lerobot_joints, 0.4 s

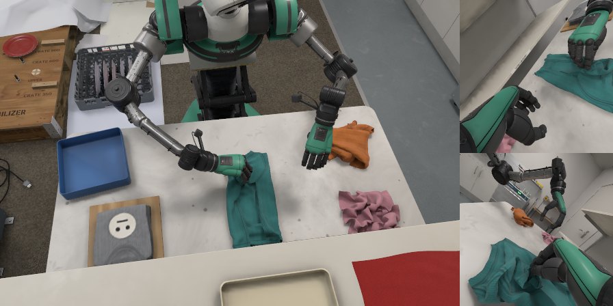R joints 86 40 -74 82 125 -50 -64, 599 -25 50, 5 40 -91, 11 91 41, 0, tips 14 44 125, 20 54 127, 3 52 126, -12 47 121, -28 49 109. L joints 69 42 -34 101 58 -84 9, 617 182 121, 0 1 -100, -88 47 0, 36, tips 15 -22 124, 21 -72 126, 4 -72 126, -13 -72 122, -28 -74 110. Torso joints 121. Base. Camera 1155 -194 1093, -52 11 -85, 18 98 2
{"right_j1.pos": 85.7, "right_j2.pos": 40.5, "right_j3.pos": -74.3, "right_j4.pos": 82.4, "right_j5.pos": 125.3, "right_j6.pos": -49.5, "right_j7.pos": -63.8, "right_grip.pos": 0, "right_thumb_x.pos": 14.0, "right_thumb_y.pos": 44.0, "right_thumb_z.pos": 125.2, "right_index_x.pos": 19.9, "right_index_y.pos": 53.9, "right_index_z.pos": 126.5, "right_middle_x.pos": 3.4, "right_middle_y.pos": 51.5, "right_middle_z.pos": 126.5, "right_ring_x.pos": -12.5, "right_ring_y.pos": 47.1, "right_ring_z.pos": 121.1, "right_little_x.pos": -28.0, "right_little_y.pos": 49.1, "right_little_z.pos": 109.1, "left_j1.pos": 69.3, "left_j2.pos": 41.7, "left_j3.pos": -33.7, "left_j4.pos": 101.5, "left_j5.pos": 58.2, "left_j6.pos": -84.3, "left_j7.pos": 8.7, "left_grip.pos": 37, "left_thumb_x.pos": 15.0, "left_thumb_y.pos": -21.6, "left_thumb_z.pos": 124.0, "left_index_x.pos": 20.9, "left_index_y.pos": -72.2, "left_index_z.pos": 125.5, "left_middle_x.pos": 4.1, "left_middle_y.pos": -72.2, "left_middle_z.pos": 125.6, "left_ring_x.pos": -12.8, "left_ring_y.pos": -72.1, "left_ring_z.pos": 121.9, "left_little_x.pos": -27.8, "left_little_y.pos": -74.4, "left_little_z.pos": 109.6, "t1.pos": 120.9, "forward.pos": 0.0, "left.pos": 0.0, "turn_left.pos": 0.0}

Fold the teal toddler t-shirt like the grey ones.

{"right_j1.pos": 87.0, "right_j2.pos": 40.2, "right_j3.pos": -75.3, "right_j4.pos": 82.5, "right_j5.pos": 124.0, "right_j6.pos": -50.0, "right_j7.pos": -61.9, "right_grip.pos": 0, "right_thumb_x.pos": 19.9, "right_thumb_y.pos": 81.2, "right_thumb_z.pos": 107.1, "right_index_x.pos": 19.5, "right_index_y.pos": 32.5, "right_index_z.pos": 117.4, "right_middle_x.pos": 4.8, "right_middle_y.pos": 40.2, "right_middle_z.pos": 120.6, "right_ring_x.pos": -12.5, "right_ring_y.pos": 47.1, "right_ring_z.pos": 121.1, "right_little_x.pos": -27.9, "right_little_y.pos": 49.5, "right_little_z.pos": 109.0, "left_j1.pos": 69.2, "left_j2.pos": 41.7, "left_j3.pos": -33.6, "left_j4.pos": 101.5, "left_j5.pos": 58.2, "left_j6.pos": -84.3, "left_j7.pos": 8.7, "left_grip.pos": 37, "left_thumb_x.pos": 14.9, "left_thumb_y.pos": -20.9, "left_thumb_z.pos": 124.5, "left_index_x.pos": 21.2, "left_index_y.pos": -72.9, "left_index_z.pos": 125.5, "left_middle_x.pos": 4.2, "left_middle_y.pos": -72.4, "left_middle_z.pos": 125.2, "left_ring_x.pos": -12.8, "left_ring_y.pos": -71.4, "left_ring_z.pos": 121.9, "left_little_x.pos": -27.8, "left_little_y.pos": -74.6, "left_little_z.pos": 109.5, "t1.pos": 120.9, "forward.pos": 0.0, "left.pos": 0.0, "turn_left.pos": 0.0}
